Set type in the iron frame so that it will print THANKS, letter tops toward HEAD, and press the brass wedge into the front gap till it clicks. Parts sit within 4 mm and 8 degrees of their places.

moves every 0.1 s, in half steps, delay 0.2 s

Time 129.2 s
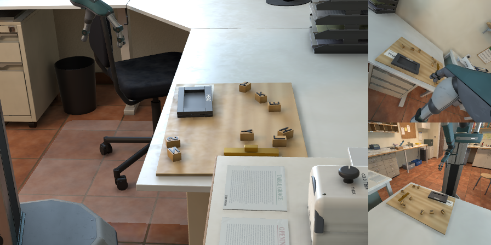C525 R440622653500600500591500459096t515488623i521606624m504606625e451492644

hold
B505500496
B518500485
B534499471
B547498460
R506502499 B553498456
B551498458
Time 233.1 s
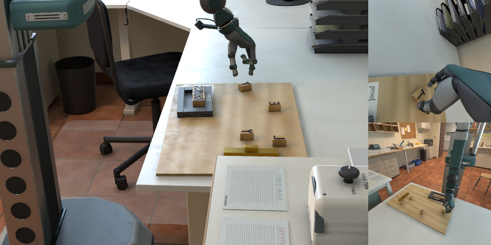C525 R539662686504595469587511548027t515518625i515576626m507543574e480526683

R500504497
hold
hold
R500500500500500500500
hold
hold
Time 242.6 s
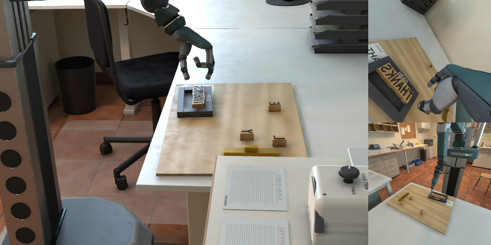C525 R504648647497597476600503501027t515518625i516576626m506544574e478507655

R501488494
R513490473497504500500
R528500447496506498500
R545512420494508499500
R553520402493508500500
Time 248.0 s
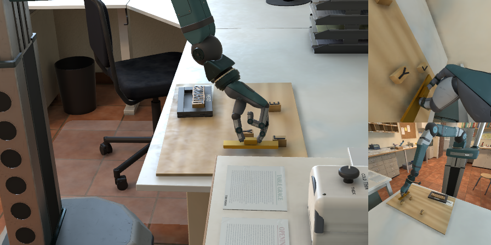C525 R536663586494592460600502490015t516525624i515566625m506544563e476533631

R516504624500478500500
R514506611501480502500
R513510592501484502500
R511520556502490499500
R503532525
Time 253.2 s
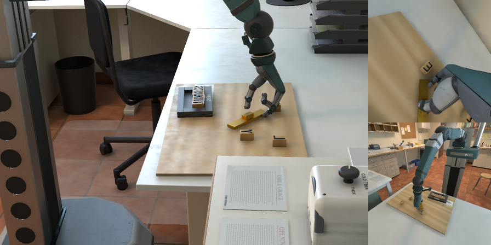C525 R542669637452587493588548502025t515519624i515575625m506544574e488542653

R452504535i502499500
R450504529500496503500
R452504525
R461504518i501498500
R473504510
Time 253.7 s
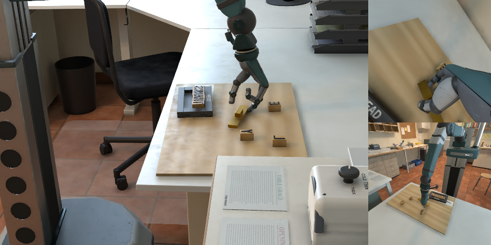C525 R532669645453588491588548505025t515519624i516576625m506544574e487533656

R484504505i500498501
hold
R500504500
R506504498
R506504498i501498500
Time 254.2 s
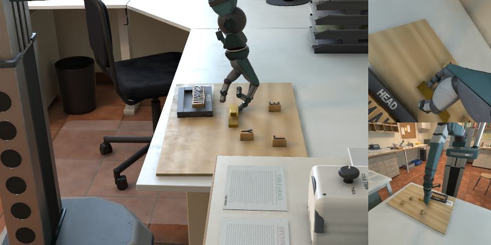C525 R528669646452588491587548505025t515519624i515574626m506544574e487532656

hold
Ri500502500
Ri499502500
R500500500i499503500
R500494500
R499486498499500498500i499503500
R497472492496502488500
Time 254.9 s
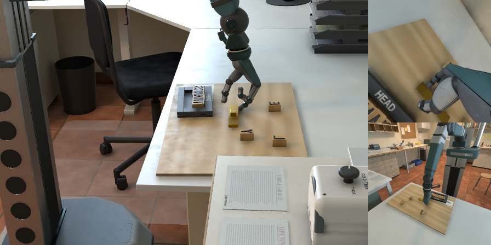C525 R529670646452587491587549506024t515519624i516572625m506544574e487533656

R491464484493506473500t500505500i500495500
R486466473489510454500
R481476467485512442500t500505500i500495500
R478484467485512442500i500496499
R482490471485510449500t500510498i501489497m500500498
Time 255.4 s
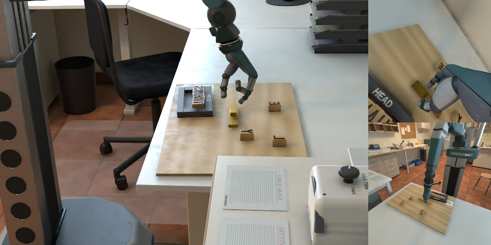C525 R527662641478597486598521497018t515524624i515570626m506544574e484522654

R486500478490508465500t500503499i500495499m499500500
R492508486493504480500t501508498i501492498m500500498
R497508492t499495501i499506502m500500502
hold
Rt499494501m500500502
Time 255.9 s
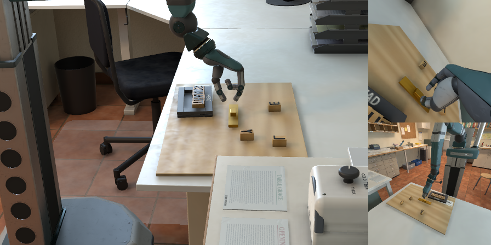C525 R526662637504598479599494491006t516531623i516561624m506543572e483524650

Ri500502500
hold
hold
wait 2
R507508502499498498500
R512516503
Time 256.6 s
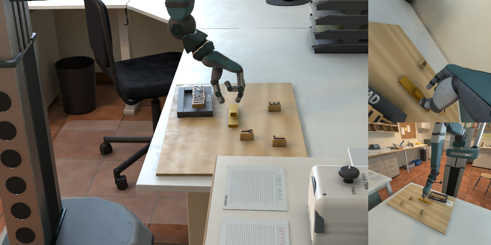C525 R526662636504598479599494491016t515525624i515568625m506543575e483524650

R511524502
R508526497
R502526496
R500520497
R500514497
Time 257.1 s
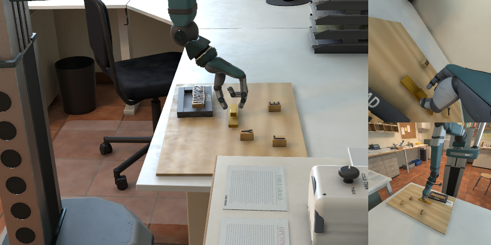C525 R528668636505598479599493492016t515525624i515568625m506543575e485530650

R500508497
hold
hold
R500500500t501504500i500496500
hold
Rt500504500i500495500
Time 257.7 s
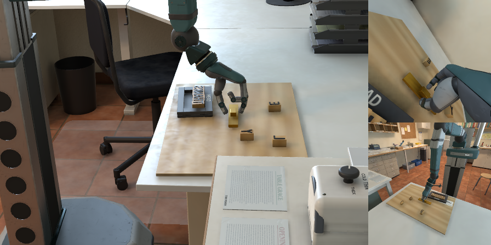C525 R528670636505598478599493492016t515525624i515568625m506543575e485532650

Rt500503500i500495500
Rt500503500i500495500
Rt500503500i500495500
Rt500503500
Rt500503501i500500499
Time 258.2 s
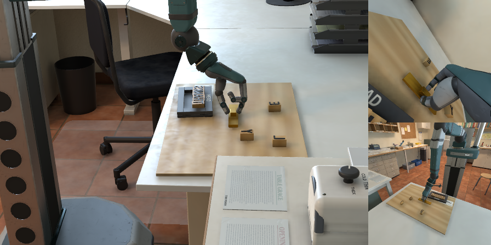C525 R528670636505598478599493492006t515531624i515561626m506543575e485532650

Rt500502500i501495499
Rt501507498i502489497m500500497
Rt501513495i503483494
Rt501514495m500500497
Rt501515495i503483494m500500497
Rm500500497
Rm500500497
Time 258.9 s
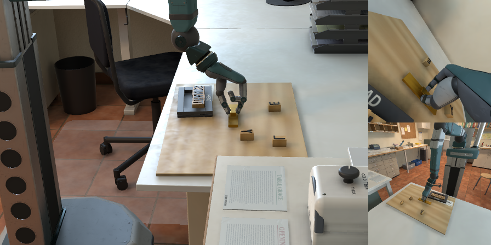C525 R528670636505598478599493492003t516533624i516558625m506544571e485532650

Rm500500497
hold
Rm500500497
R498496501
R498488501m500500497
R498472501
R495458504
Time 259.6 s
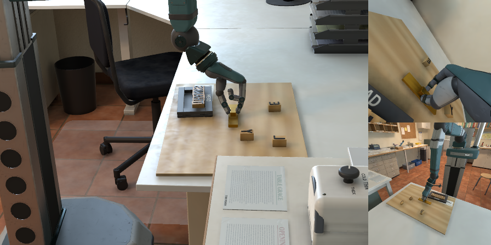C525 R527670636505598478599493492003t516533624i517558626m506544565e485532650

R471452521498498494500t502516495i501484494m500501499
R443458541499498488500
R421470558501498484500
R413480564503498483500
R408486564503496483500
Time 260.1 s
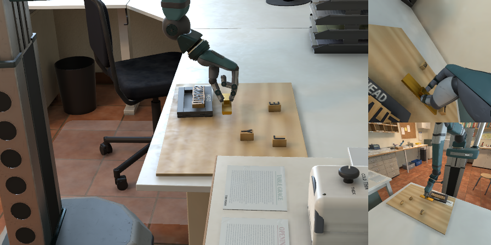C525 R520660641510597478599488493004t516533624i516558626m506545563e484523653

R411488565501496482500
R418492560503494483500
R431498551502494486500
R458510531
R482518513
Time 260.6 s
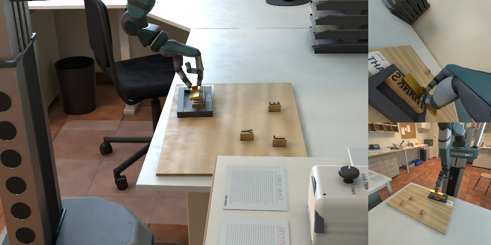C525 R498657658526595480596473496004t516532624i516558626m506545563e488533659

R497514502
R500504500
hold
hold
hold
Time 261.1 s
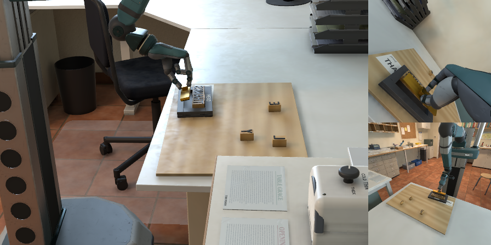C525 R494659660528594481596471497004t516532624i516558626m506545563e489537660

hold
hold
R501504502502500499500
R501510502
R501516502
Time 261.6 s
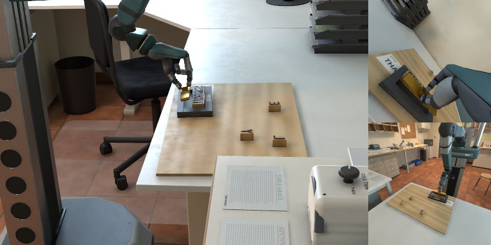C525 R495659660528594481596471497004t516532624i516558626m506545563e489538660

R503520500
R504518499
R507510500
R507506500
R506504501
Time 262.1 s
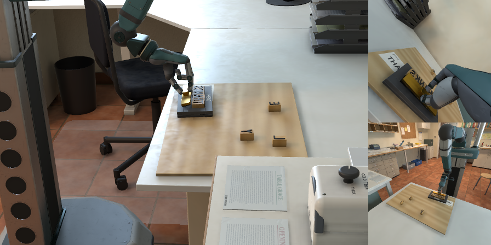C525 R496664660528594482595471497004t516532624i516558626m506545563e489542660

R503504500
R500502500
hold
hold
hold
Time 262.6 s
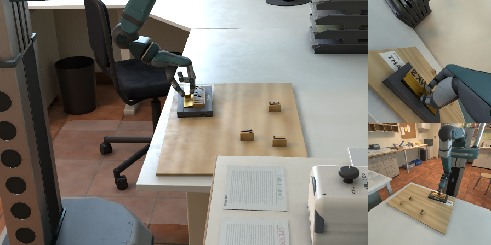C525 R496666661528594482596471497004t516532624i516558626m506545563e489543660

R500500500t501508498i501492498
Rt500499500i500499500
Rt500498500i500502500
Rt500497500i500503500
hold
Rt500501500i499504500m500498503
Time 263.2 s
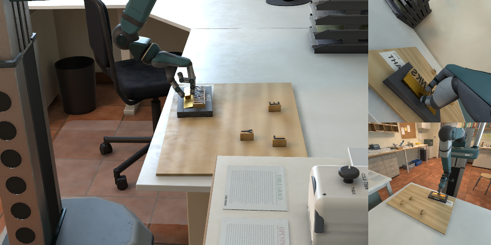C525 R497666660528594482595470497007t516530624i516559626m506545563e489543660

Rt500501500m500499507
Rm500501506
Rm500500503
Rm500500502
Rm500500502
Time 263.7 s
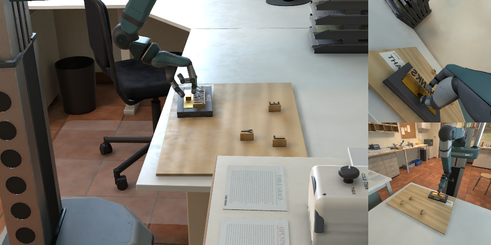C525 R496666661528594482595470497009t516530624i515564626m507544569e489543660

Rm500500502
Rm500500502
Rm500500502
R497500500m500500502
R494496499m499500502
R494492499
R497488500t500505500i501493500m500500501
R498486501
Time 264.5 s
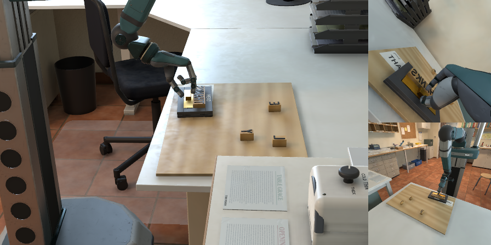C525 R496665660528594482595470497009t516530624i515564626m506543574e489543660

R500488497513512498500t500505500i501493500
R502492496534528495500t500505500i501493500
R502496493548540495500t500505500i501493499
R501500492552544494500t499505500
R501502492552546494500t499505500
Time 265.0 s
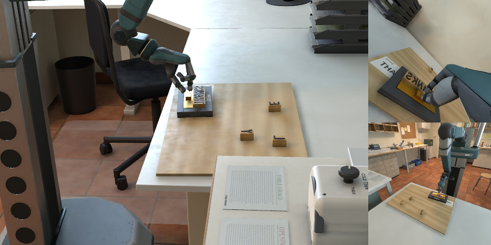C525 R496663660529596496592471475000t516537625i517553626m506543574e489540658

R500502493551546492500t500503499i500498499
R501502492553546491500t501507498i501493498m500500498
R500504493553546491500t501504498i501494498m500500497
R500504493547542493500m500500497
R498502494535532494500t500505499i501496499m500500497
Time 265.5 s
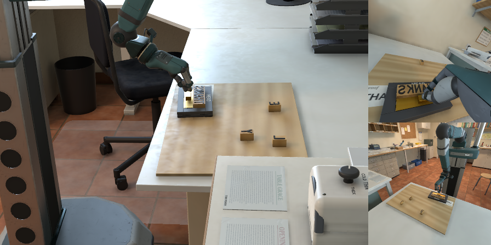C525 R497663660540588526570489430000t515540625i517551625m506544572e488541654

R499500496522520496500t500505499i500501500m500500499
R499500498t500505499m500500501
Rt500504499m500500502
R499500498500500500500t500503499i500501500m500500502
Ri500502500m500500502
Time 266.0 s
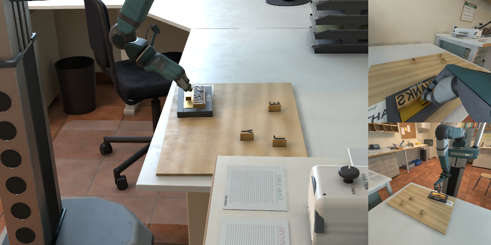C525 R497663660548581534558500419000t515538625i517550625m506543572e488542653

Rt500503499
hold
Rm500500501
R500502500
R500508500
R500512500
R500514500
R500512500
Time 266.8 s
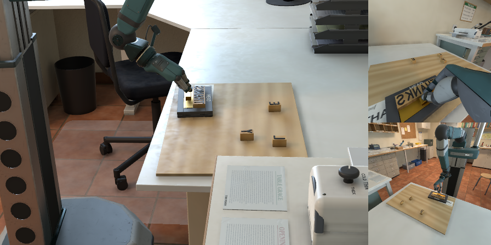C525 R497664659548581534558500418000t515538625i517550625m506543574e488543653

R499516498t499504499i500501500
R498520497t499504499i500500499m500500499
R499524496t498504498
R499526496500502500500
R501526494t496505498i500498499m500500499
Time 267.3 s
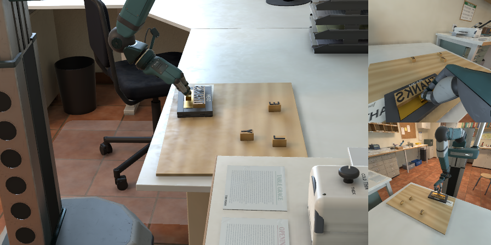C525 R496666659548581534558500418000t519540625i517550625m506543573e488545653

R499528496t496508498i500495498m500500497
Rt496510498i500494498m500500497
R504502499500500500500m500500497
R504502499t496507499i500497499m500500497
Rt497507498i501496498
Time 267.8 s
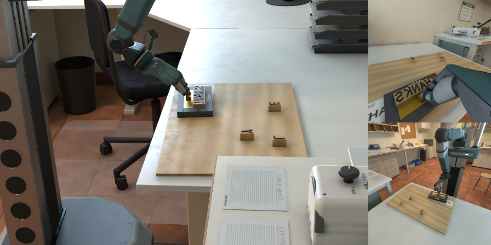C525 R495666659550580534557500418000t519540625i517550625m506544570e488546653

Rt498506498
Rt498503499i500499500m500500502
R500504497t498502499i500501500m500500504
R500502497t498503499i500499500m500500504
R500500497t498508497i501494498m500500501
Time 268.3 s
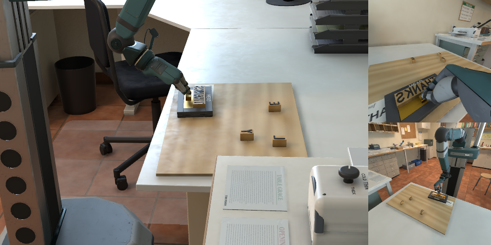C525 R496665660550580534557500418000t518540625i517551625m506543569e488546653

Rm500500498
R499498498t498506498i500496499m500500497
R500492500i501497499m500500497
R500480500501500502500t499500499i500500499m500500499
R500466500t499489500i499512501m500500503
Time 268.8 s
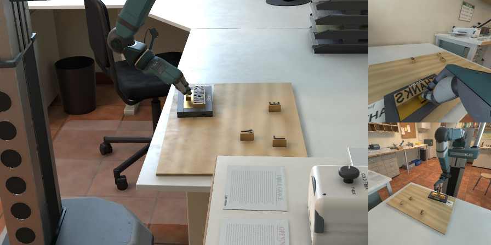C525 R496665659550580534557500418000t516541624i517552626m507543569e488545652

R496444491505504514500t499480500i498523501m500500505
R491428477510508530500t499480500m500500505
R486428471512510541500i499516498
R482442471514510539500t500495500i499507499
R486460478511508532500i500503499
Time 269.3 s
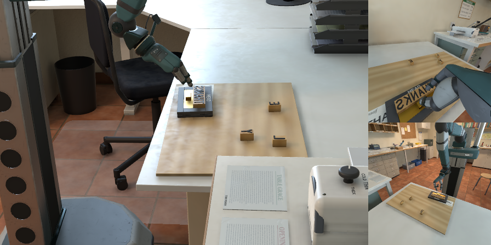C525 R494652656540584536553511416021t515521625i515571627m507543574e482519650

R491476484508504521500
R496488491504502512500
Ri500499500
Rt501501500
hold
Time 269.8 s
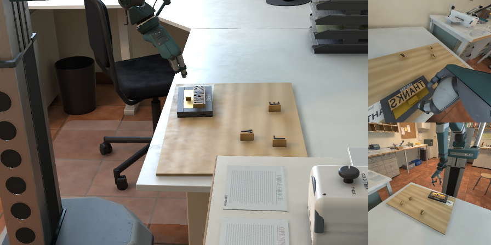C525 R491645653524588541545527415026t515518625i515575625m507543574e474505650

hold
hold
hold
hold
hold
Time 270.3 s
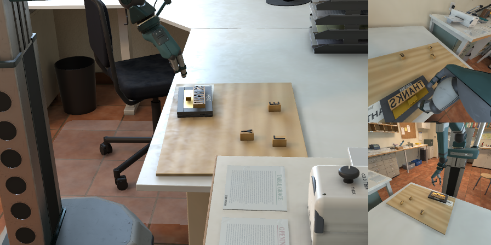C525 R491645652524588541545527415025t515519625i515574626m507543574e474505650

hold
hold
hold
hold
hold
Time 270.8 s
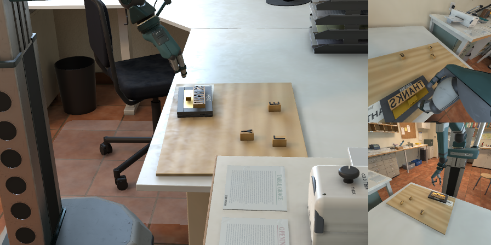C525 R491645652524588541545527415025t515519625i515574626m507543574e474505650

done
